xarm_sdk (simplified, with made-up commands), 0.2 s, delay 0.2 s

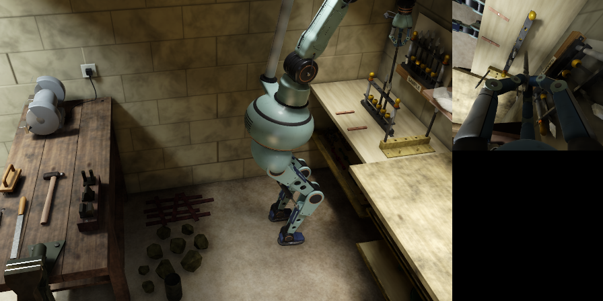R 494 94 1113, 7 -2 -100, 100 0 7, 4, tips 0 -13 147, 6 5 145, -8 5 144. Base. Camera -709 -1613 1963, 16 77 -62, 98 -20 0
arm.set_servo_cartesian([494.3, 94.0, 1112.5, 176.1, 1.0, 89.7])
arm.set_gripper_position(24)
arm.move_thumb(0.0, -12.5, 146.8)
arm.move_index(6.5, 5.1, 144.8)
arm.move_middle(-8.0, 4.8, 144.4)
base.move(0.0, 0.0, 0.0)

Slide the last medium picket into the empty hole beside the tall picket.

arm.set_servo_cartesian([493.5, 114.2, 1101.8, 177.0, 0.3, 89.7])
arm.set_gripper_position(9)
arm.move_thumb(0.0, 7.5, 134.8)
arm.move_index(-0.5, -11.0, 136.8)
arm.move_middle(0.0, -8.1, 136.4)
base.move(0.1, 0.0, 0.0)
